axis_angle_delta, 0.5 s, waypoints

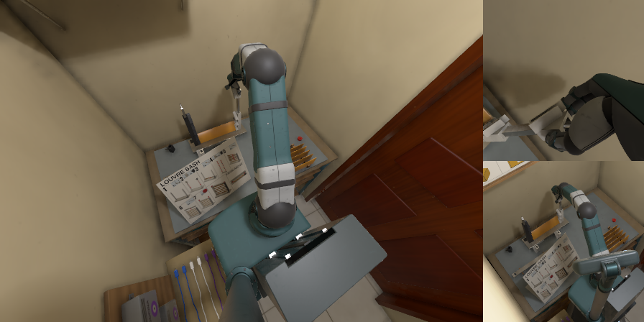R 708 -227 1122, 0 -28 -96, 100 2 -1, 27, tips 15 25 124, 23 67 125, 6 67 125. Base. Camera -1 140 1695, 45 -25 -86, -49 -87 0

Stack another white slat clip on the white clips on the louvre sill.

position: 0.0 0.1 -8.1; rotation: -0.63 -0.13 0.76 5.3; gripper: 1.3; thumb: 0.0 1.2 -0.3; index: 0.0 -0.6 -0.2; middle: 0.0 -0.4 -0.1
base: 0.0 0.0 0.0
